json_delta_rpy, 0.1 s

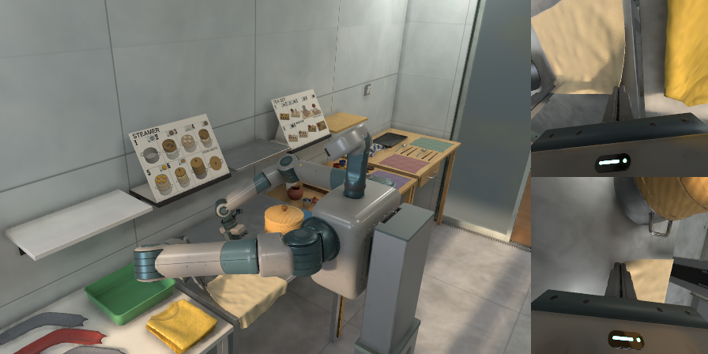R 604 -102 38, -34 -16 -92, -94 6 34, 2. L 609 149 34, -1 -40 -92, 0 92 -40, 2. Base. Camera -455 1052 1126, 58 -71 -40, -77 -64 1

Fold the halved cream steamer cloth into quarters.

{"right": {"position": {"x": 0.9, "y": 0.1, "z": -1.3}, "grip": 0.00}, "left": {"position": {"x": 0.7, "y": -0.2, "z": -0.8}, "grip": 0.00}}
